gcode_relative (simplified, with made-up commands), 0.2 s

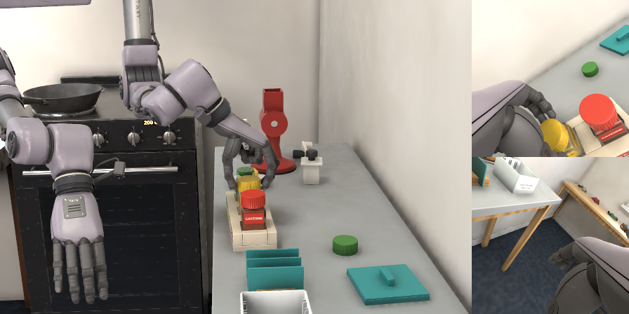R 621 41 861, 0 0 -100, 100 0 0, 96, tips 15 -12 123, 26 105 124, 5 106 125, -16 106 122, -40 102 103. L 472 356 937, 1 -1 -100, -12 -99 1, 48, tips 15 -15 124, 23 -78 125, 5 -78 125, -11 -40 66, -27 -38 59. Base. Camera 1597 6 1352, -92 26 -30, 28 96 -2

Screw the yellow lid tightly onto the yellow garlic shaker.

T2 G91 G1 X-0.5 Y0.5 Z0.4 A0.2 B-0.1 C14.9 S40.6
T2 M100 (thumb) 0.0 -2.1 0.0
T2 M100 (index) -0.3 3.0 0.0
T2 M100 (middle) 0.0 1.7 0.0
